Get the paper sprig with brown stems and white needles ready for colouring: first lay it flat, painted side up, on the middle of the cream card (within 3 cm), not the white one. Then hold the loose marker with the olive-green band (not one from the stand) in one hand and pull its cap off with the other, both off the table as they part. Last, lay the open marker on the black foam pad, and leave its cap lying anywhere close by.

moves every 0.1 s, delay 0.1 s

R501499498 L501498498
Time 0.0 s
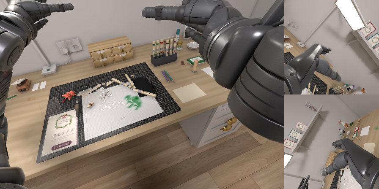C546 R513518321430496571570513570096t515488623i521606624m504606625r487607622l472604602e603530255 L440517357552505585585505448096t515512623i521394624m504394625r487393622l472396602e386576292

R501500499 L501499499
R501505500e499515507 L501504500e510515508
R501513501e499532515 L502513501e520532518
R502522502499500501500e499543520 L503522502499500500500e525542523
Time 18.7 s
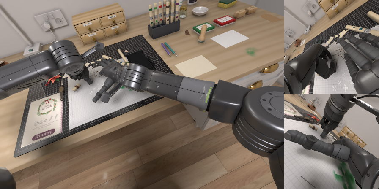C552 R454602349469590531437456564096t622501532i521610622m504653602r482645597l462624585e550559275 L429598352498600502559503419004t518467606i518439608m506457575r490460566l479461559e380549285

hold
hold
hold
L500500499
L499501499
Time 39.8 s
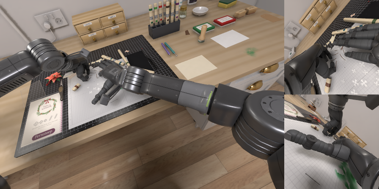C552 R454602347469590531437456564096t622501532i521611622m504653602r482645597l462624585e551562275 L427598358500600501506501400003t518466607i518440608m506457575r490460566l479461559e374549275

L502499505501512500500
L502499504501511499500
L502498504500510499500
L502498504500509500500
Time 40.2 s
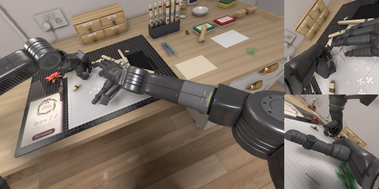C552 R454602347469590531437456564096t622501532i521611622m504653602r482645597l462624585e551562275 L427598360500600501489501401003t518466607i518440608m506457575r490460566l479461559e374549275

L502498503500508500500
L502498502500507500500
L501498501
hold
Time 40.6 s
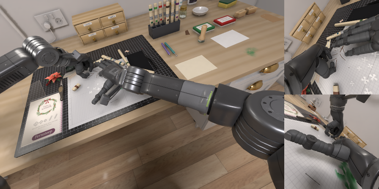C552 R454602347469590531437456564096t622501532i521611622m504653602r482645597l462624585e551562275 L428598362500600500478501403003t518466607i518440608m506457575r490460566l479461559e374549275

hold
hold
L501497499
L501495499
L501492499
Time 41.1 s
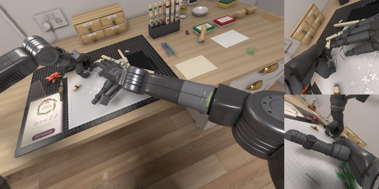C552 R454602347469590531437456564096t622501532i521611622m504653602r482645597l462624585e551562275 L428598362500600501477501403003t518466607i518439608m506457575r490460566l479461559e374549276

L500492499
L500494499
hold
hold
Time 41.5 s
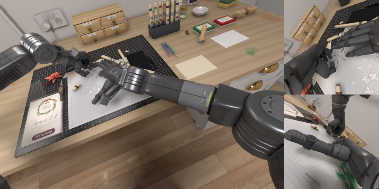C552 R454602347469590531437456564096t622501532i521611622m504653602r482645597l462624585e551562275 L428595363500600501477501403003t518466607i518439608m506457575r490460566l479461559e374549276

hold
hold
L501498497501493500500t500504500i500497500
L501497495501486500500
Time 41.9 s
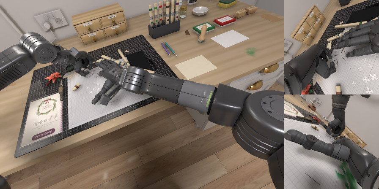C552 R454602347469590531437456564096t622501532i521611622m504653602r482645597l462624585e551562275 L428595363500600501477501403003t518466607i518439608m506457575r490460566l479461559e374549276

L501497494500482500500i499498500
L501498495500482500500
L501499496500482500500
L501499495500482501500
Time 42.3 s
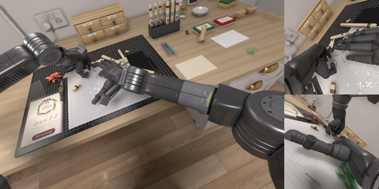C552 R454602347469590531437456564096t622501532i521611622m504653602r482645597l462624585e551562275 L428595361500600501499501400008t518470607i518437608m506457575r490460566l479461559e375549277

L501498495500482501500
L502498495500482500500
L501498495500482500500
L501499495500482500500e507497513
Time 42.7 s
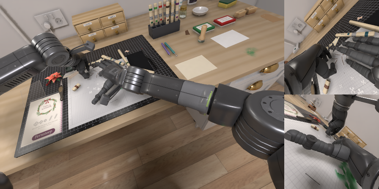C552 R454602347469590531437456564096t622501532i521611622m504653602r482645597l462624585e551562275 L428595359500600501525501403008t518470607i518437608m506457575r490460566l479461559e377549280

L501499495500482501500e507495512
L501497495501482501500
L501498494500482500500
L501499495500482500500
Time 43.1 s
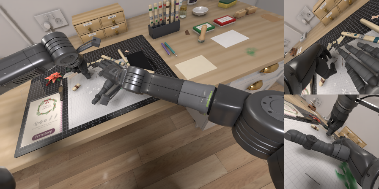C552 R454602347469590531437456564096t622501532i521611622m504653602r482645597l462624585e551562275 L429595358499600502549502413008t518470607i518437608m506457575r490460566l479461559e380548285

L501499495500482500500
L501499495500483500500
L501501496500489500500
L501504498
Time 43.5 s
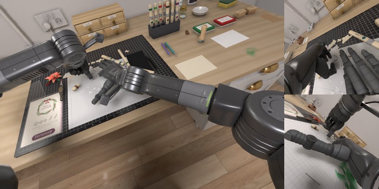C552 R454602347469590531437456564096t622501532i521611622m504653602r482645597l462624585e551562275 L429595356499600502570502428008t518470607i518437608m506457575r490460566l479461559e383548289

hold
hold
hold
L500500500
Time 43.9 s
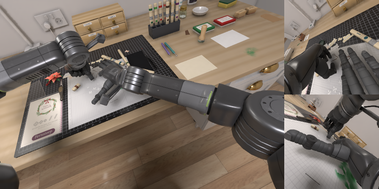C552 R454602347469590531437456564096t622501532i521611622m504653602r482645597l462624585e551562275 L429596356499600501572502431008t518470607i518437608m506457575r490460566l479461559e384548290

L500502500
L500503500
L501502499
hold
